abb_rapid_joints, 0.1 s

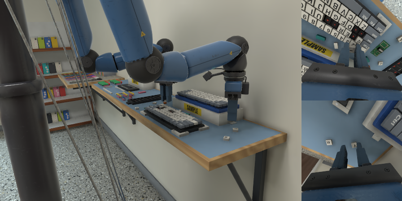R joints -1 10 90 0 -100 50, 498 -208 59, 0 1 -100, 76 66 1, 27. L joints -18 1 102 0 -103 40, 426 105 65, 0 0 -100, -38 92 0, 17. Torso joints 802. Base. Camera -61 -722 319, 43 87 -26, 89 -45 -6
T_ROB_R: MoveAbsJ [-0.9,9.8,90.1,0.4,-99.8,50.0], vmax, fine, tool0;
T_ROB_R: g_MoveTo 27.3;
T_ROB_L: MoveAbsJ [-17.9,1.2,101.7,-0.3,-102.8,40.3], vmax, fine, tool0;
T_ROB_L: g_MoveTo 17.3;
Set_torso [801.6];
Set_base [0.0,0.0,0.0];

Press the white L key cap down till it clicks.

T_ROB_R: MoveAbsJ [-0.5,11.3,86.3,0.0,-97.3,46.1], vmax, fine, tool0;
T_ROB_L: MoveAbsJ [-20.4,1.0,102.0,0.4,-102.9,60.5], vmax, fine, tool0;
T_ROB_L: g_MoveTo 13.4;
Set_base [0.1,0.0,0.0];
